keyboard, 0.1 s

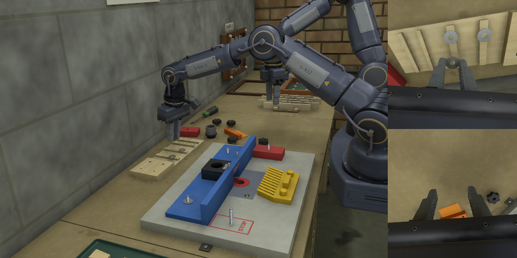R 272 371 1256, 0 100 0, 20 0 -98, 50. L -97 440 1109, -10 99 10, -66 0 -75, 21. Base. Camera 503, -2 35 94, 100 6 0

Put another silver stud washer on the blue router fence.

L> d22 r5 s12 x21
